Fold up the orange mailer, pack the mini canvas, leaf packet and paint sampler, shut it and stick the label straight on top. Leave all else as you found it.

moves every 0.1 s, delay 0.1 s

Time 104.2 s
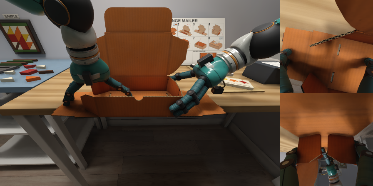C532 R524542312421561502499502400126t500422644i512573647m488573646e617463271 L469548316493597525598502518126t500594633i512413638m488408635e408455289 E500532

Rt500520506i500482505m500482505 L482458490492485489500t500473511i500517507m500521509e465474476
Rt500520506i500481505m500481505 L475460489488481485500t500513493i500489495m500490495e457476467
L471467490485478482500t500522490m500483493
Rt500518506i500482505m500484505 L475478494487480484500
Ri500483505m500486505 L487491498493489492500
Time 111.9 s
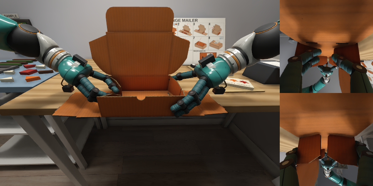C532 R525543312421561504497503400126t500423644i512573646m488574645e618463270 L482541313580560494508500600027t500522644i512480646m488475646e385470273 E500532

Rt500520507m500490504
hold
hold
Rt500521506i500483505m500488504 L502501501500499500500t500503501i500497501m500498501
Rt500523507i500482506m500486505 L503501501500498500500t500507501i500493501m500496501
L503500501500498500500t500510502i500490501m500494501
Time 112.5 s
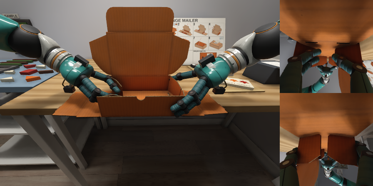C532 R525543312421561504497503400126t500424644i512573646m488574645e618463270 L482541313580560495506500600030t500523644i512478646m488474646e385470274 E500532

L503500501500498500500t500509501
L502500502t500507501i500495500m500495500
Rt500523507i500480505m500485505 L498500502t500505500m500496500
Rt500524507 L485498501500500501500t500505500m500495500
L474498500500499502500t500505500
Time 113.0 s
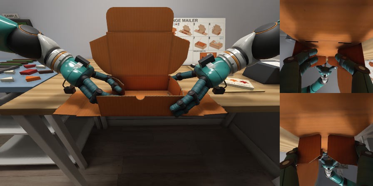C532 R525543312421561505497503400126t500423644i512573647m488574645e618463271 L482541314580560497504500600045t500532646i512469647m488470647e385470273 E500532

L480499499
hold
Lt500501500m500499500
Rt500523507i500481505m500486505 Lt500495499i500503499m500503499
L498500500500500501500t500493499i500505499m500505499
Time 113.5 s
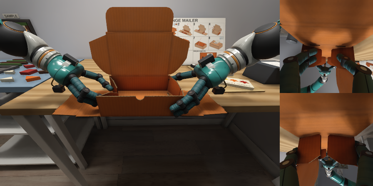C532 R524543312421561505497503400126t500423644i512573647m488574645e618463271 L475540313579561498503500600049t500535646i512469647m488467647e381468270 E500532

L480497500500499502500t500499500i500499500m500499500
L461494498500497502500t500514501i500485501m500486501e483484480
L453492486500496500500t500524501i500475501m500477501e474484465
L454490474500495496500t500521500i500478500m500479500e470487454
L458491463500494493500
